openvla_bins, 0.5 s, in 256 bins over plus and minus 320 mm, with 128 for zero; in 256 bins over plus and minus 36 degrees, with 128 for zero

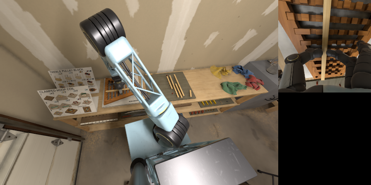R -198 -33 1033, -2 41 91, -14 -90 41, 9, tips 0 -17 157, 30 106 170, 0 15 160, -30 106 170. Base. Head -16 57. Camera 930, 0 -54 -84

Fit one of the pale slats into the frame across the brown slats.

128 128 131 134 126 128 0 128 128 128 128 128 128 128 128 128 128 128 128 128 128 128 128 128
